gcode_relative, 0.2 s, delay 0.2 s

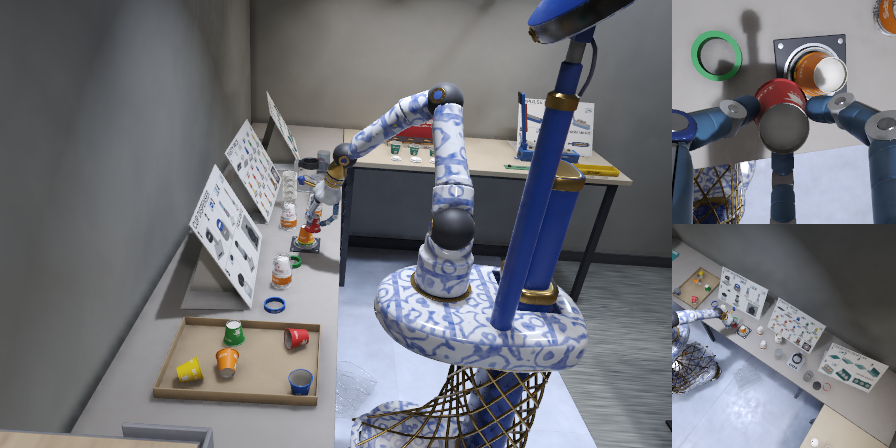R 413 -326 136, 32 -15 -94, -55 -83 -6, 38, tips 0 -28 147, 23 13 146, -23 12 147. Base. Camera 359 1110 877, -1 -89 -46, -100 -3 7

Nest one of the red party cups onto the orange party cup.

G91 G1 X2.9 Y-6.0 Z0.6 A0.1 B0.7 C0.0 S23.1
